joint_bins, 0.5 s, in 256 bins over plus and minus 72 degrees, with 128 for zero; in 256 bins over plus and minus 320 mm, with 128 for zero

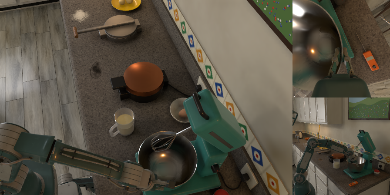R joints 26 17 97 16 37 -6, 561 -229 150, 52 -8 -85, -45 -87 -20, 3. Base. Camera 414 -500 1123, 18 55 -81, 95 -31 0

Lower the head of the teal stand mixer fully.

127 128 128 125 128 130 109 128 128 128
